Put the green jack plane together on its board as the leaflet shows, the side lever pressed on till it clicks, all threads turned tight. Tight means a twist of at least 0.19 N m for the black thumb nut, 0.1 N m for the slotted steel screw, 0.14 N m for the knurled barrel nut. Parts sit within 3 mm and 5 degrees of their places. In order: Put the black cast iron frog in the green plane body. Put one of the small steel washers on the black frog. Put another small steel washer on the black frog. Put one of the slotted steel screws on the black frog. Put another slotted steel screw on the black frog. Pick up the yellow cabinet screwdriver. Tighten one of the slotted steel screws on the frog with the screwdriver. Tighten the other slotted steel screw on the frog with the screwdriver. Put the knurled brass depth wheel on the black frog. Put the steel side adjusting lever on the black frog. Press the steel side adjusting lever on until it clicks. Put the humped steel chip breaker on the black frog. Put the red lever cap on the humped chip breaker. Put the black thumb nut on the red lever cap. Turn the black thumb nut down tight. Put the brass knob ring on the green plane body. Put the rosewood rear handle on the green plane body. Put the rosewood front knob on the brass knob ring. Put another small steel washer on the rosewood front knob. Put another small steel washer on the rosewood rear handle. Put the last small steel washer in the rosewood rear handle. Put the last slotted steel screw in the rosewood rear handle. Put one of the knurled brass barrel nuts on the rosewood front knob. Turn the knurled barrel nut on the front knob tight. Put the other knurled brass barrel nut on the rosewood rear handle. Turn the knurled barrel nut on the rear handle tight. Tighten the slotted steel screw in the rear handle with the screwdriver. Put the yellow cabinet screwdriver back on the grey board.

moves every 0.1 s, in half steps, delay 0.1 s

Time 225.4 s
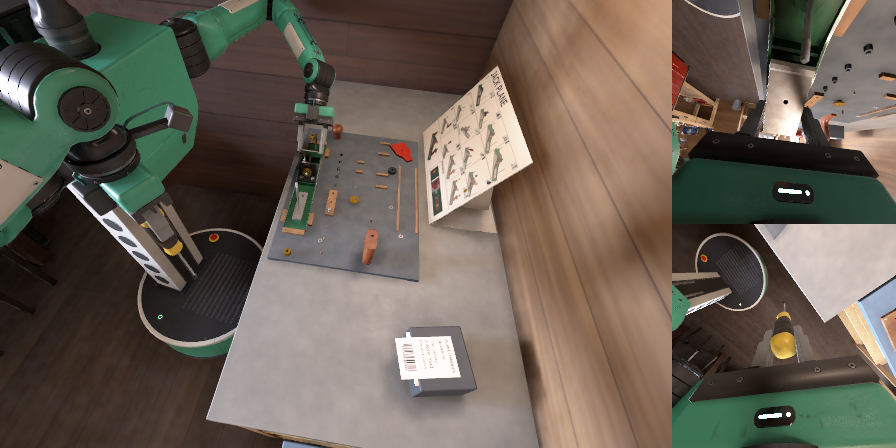C554 R437597317500600501579500438028e385575247 L487657429490571430599500486053e451600549

L495506493
L495506493
L497504493
L498504491
L498506491
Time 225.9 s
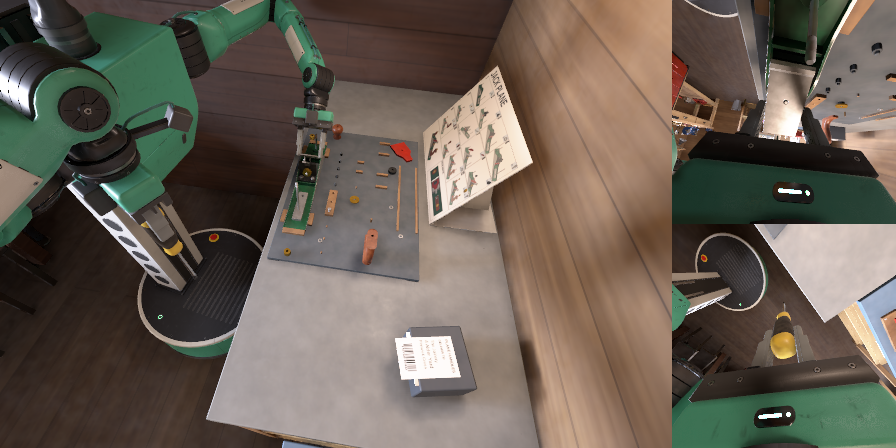C554 R437597317500600501579500438028e385575247 L486659427490571430599500486053e453600548

L495506493
L495506493
L497506493
L497504493
L497502495
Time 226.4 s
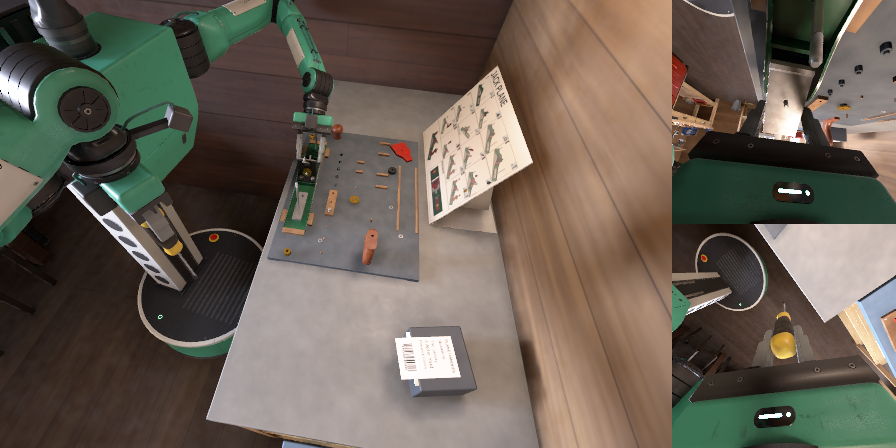C554 R437597317500600501579500438028e385575247 L486662425490571430599500486053e456601546

L498498500
L498498502
hold
hold
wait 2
L498498500500500500511
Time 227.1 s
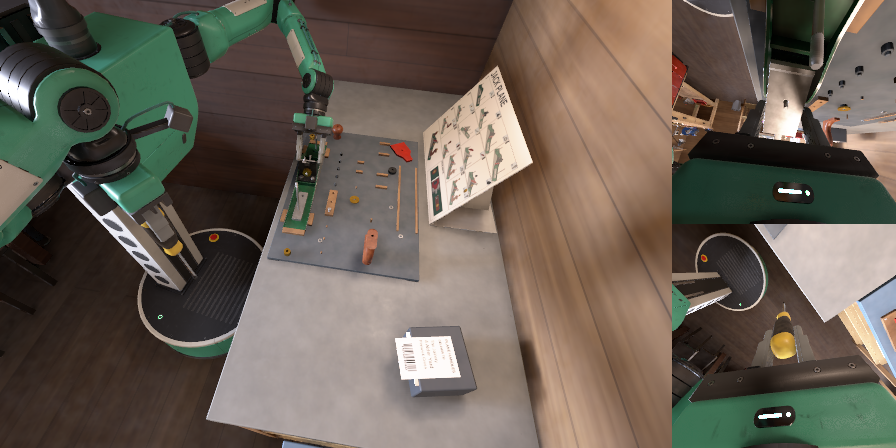C554 R437597317500600501579500438028e385575247 L486662425490571430599500486053e456601546

hold
hold
L499494506
L499486512
L514482521504498501500
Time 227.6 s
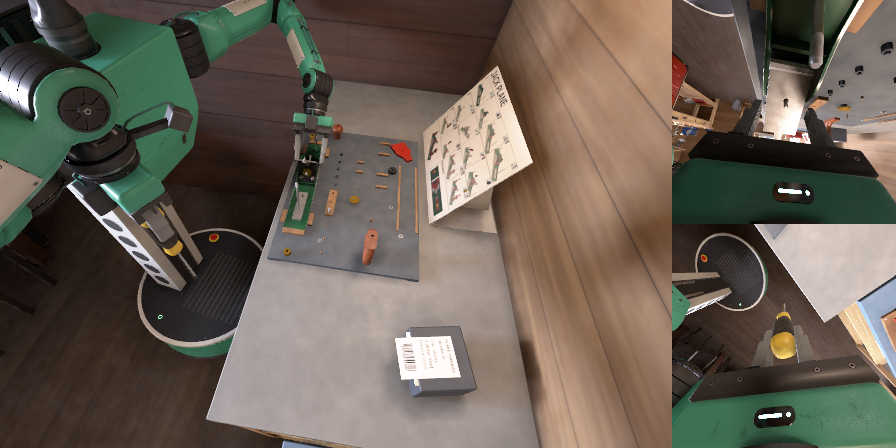C554 R437597317500600501579500438028e385575247 L486661425490571430599500486064e455601546

L534484530510494502500
L560494534518490504500
L583506533524484503500
L601514532530480503500
L611518535534478503500e561478456
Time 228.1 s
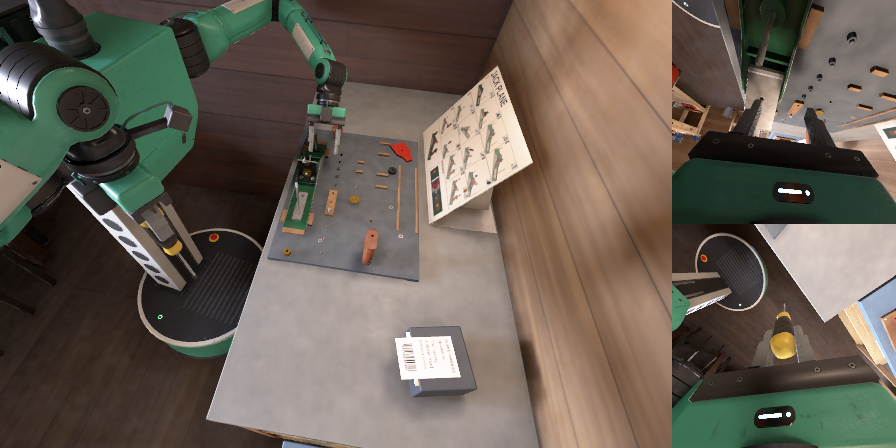C554 R437597317501600501579500438028e385575247 L499660433493579439600504494064e457599546

L617516536534478503500
L615514537534478503500
L615516537536478502500
L615516537536478502500
L613514537534478503500e565482426
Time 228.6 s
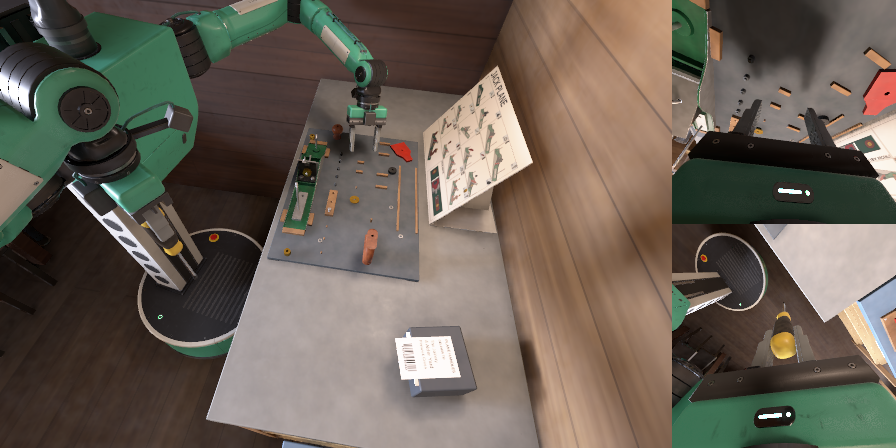C554 R437597317500600501579500438028e385575247 L533665444499595469598507518064e477594529

L610514539534478503500e565480418
L595510533533480501500e556486422
L578508525527484500500e549494427
L555506520518490500500
L534502514512494501500
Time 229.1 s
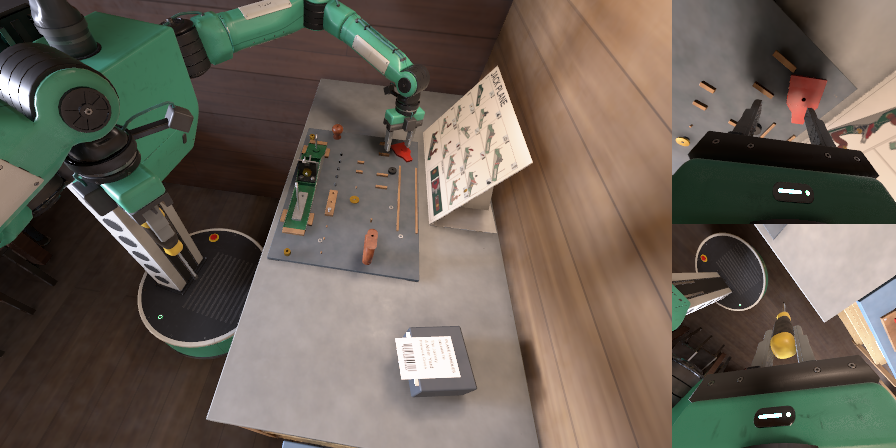C554 R437597317500600501579500438028e385575247 L560669453499600496593503536064e490591511

L515500507506496499500
L503500503
hold
hold
hold
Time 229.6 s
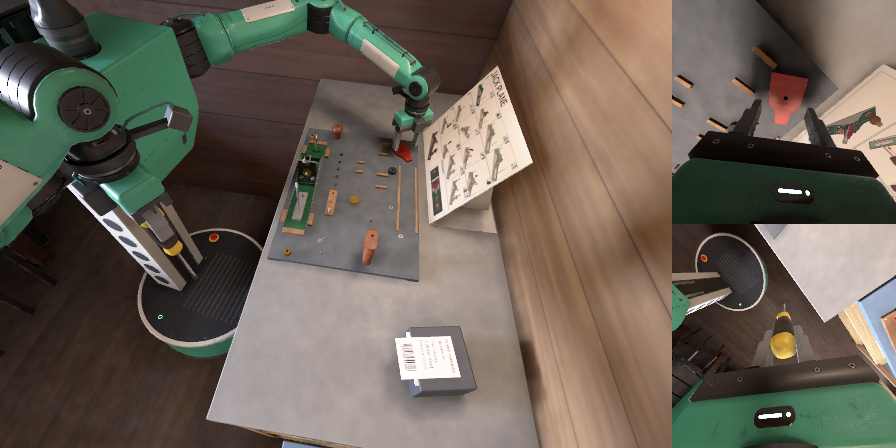C554 R437597317500600501579500438028e385575247 L563669455499600500592501538064e491591509

L500504500
L500512500
L500520500502500498500
L498526500
L498522500
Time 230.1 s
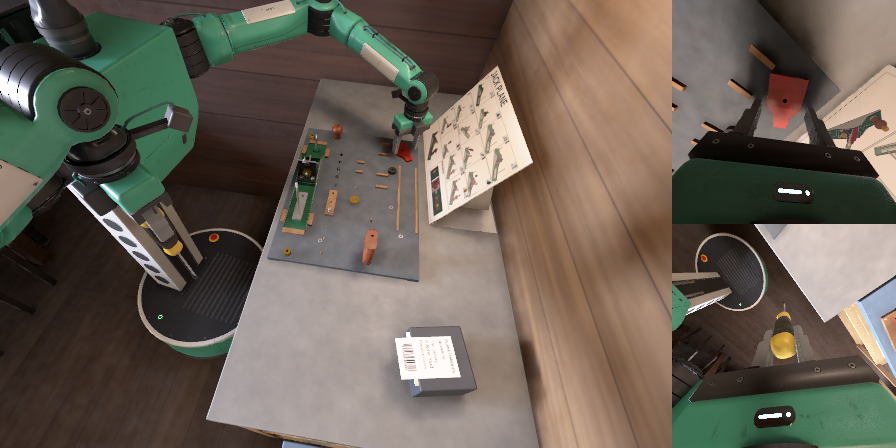C554 R437597317500600501579500438028e385575247 L563673455499600501592500538064e492592508

L498514502
hold
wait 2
L498498500
hold
L500498498
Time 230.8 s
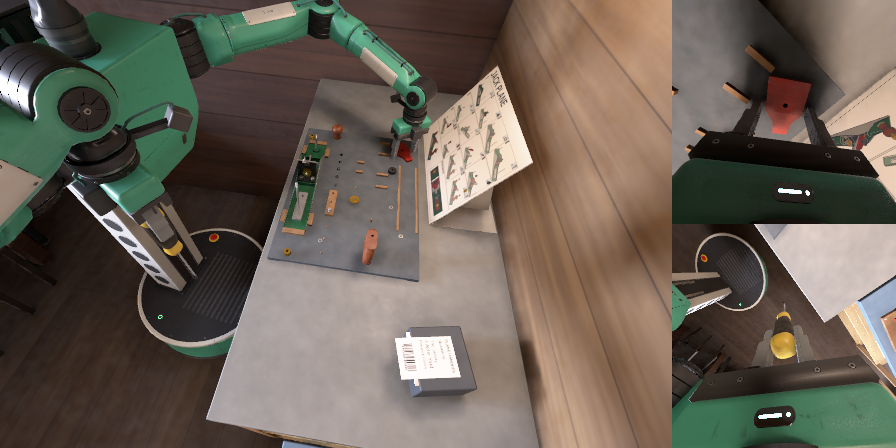C554 R437597317500600501579500438028e385575247 L563676455499600501592500538064e492594508

hold
hold
hold
L498498502500500500460
L498498502500500500460
L498498502500500500460
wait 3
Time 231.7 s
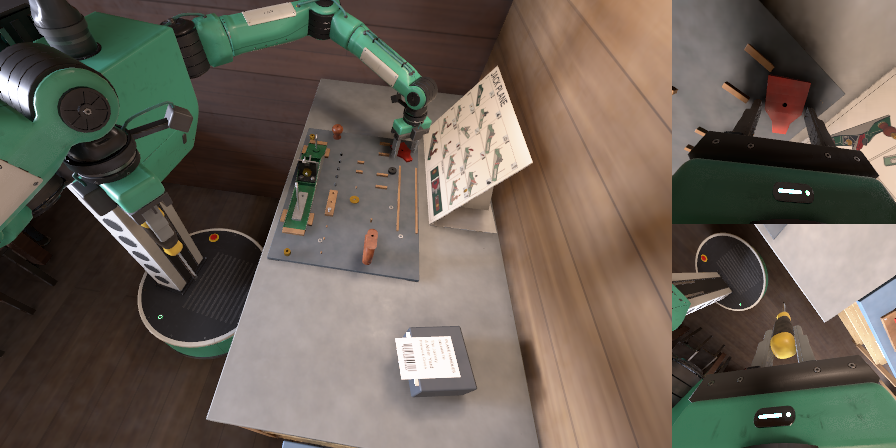C554 R437597317500600501579500438028e385575247 L563676455499600501592500538056e492594507

L498496500500500500490
L498496500500500500490
L498496500500500500490
hold
L498492500
L496482499
L484472497496502499500
L465468490490506498500e484486527
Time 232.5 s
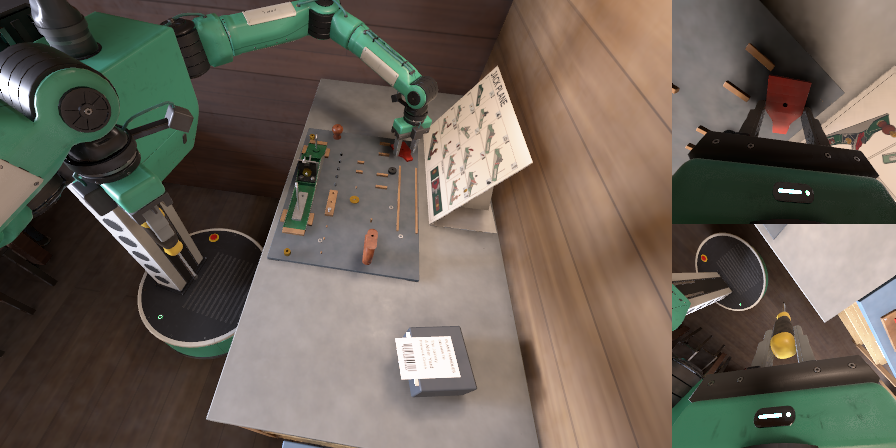C554 R437597317500600501579500438028e385575247 L563674454499600501593500538053e491593509

L440470483482510498500e471490547
L415472475474516496500e457498566
L396478471470520497500e447506574
L388478469467522499500e443512572
L385478466466522499500e439520571
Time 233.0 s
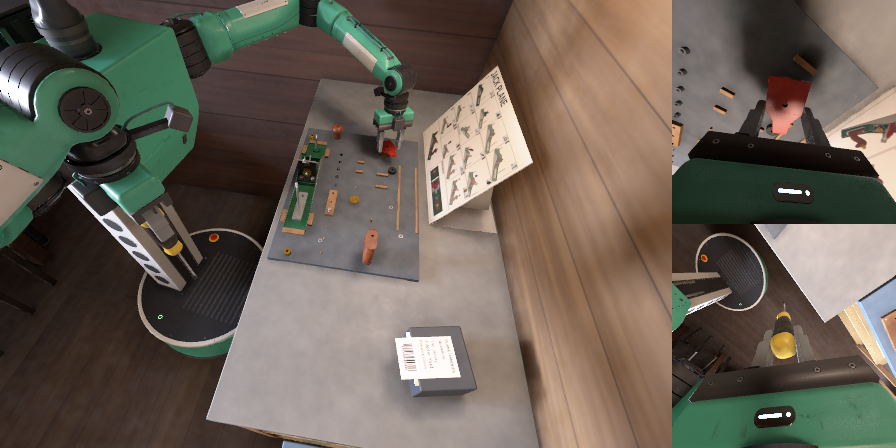C554 R437597317500600501579500438028e385576247 L543667448501598480597504525053e478592527

L383476464464522496500e436520566
L383476466464522496500e439516556
L383476466466522497500
L383474466466522497500
L384476468466522499500
